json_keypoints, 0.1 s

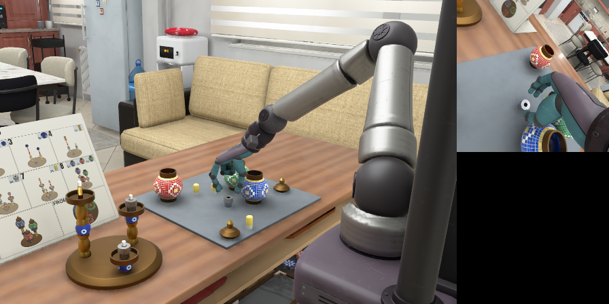R 550 -144 65, 0 0 -100, 92 39 0, 37, tips 14 21 124, 24 73 125, 6 73 125, -10 40 66, -22 39 60. Base. Camera -220 772 566, 61 -73 -31, -76 -65 2
{"arm": {"points": [550.5, -143.4, 185.3, 524.2, -154.8, 65.4, 576.4, -132.6, 65.2], "thumb": [14.5, 21.4, 123.8], "index": [24.0, 73.1, 125.1], "middle": [6.3, 73.0, 125.1], "ring": [-9.6, 39.8, 66.0], "little": [-21.5, 38.8, 59.7]}, "base": [0.0, 0.0, 0.000]}

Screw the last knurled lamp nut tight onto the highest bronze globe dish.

{"arm": {"points": [550.4, -146.8, 180.3, 523.6, -158.2, 60.4, 575.9, -135.6, 60.1], "thumb": [14.6, 21.2, 123.9], "index": [24.0, 73.2, 125.0], "middle": [6.3, 73.1, 125.1], "ring": [-9.7, 40.0, 65.3], "little": [-20.6, 38.9, 59.4]}, "base": [-0.1, 0.2, 0.000]}
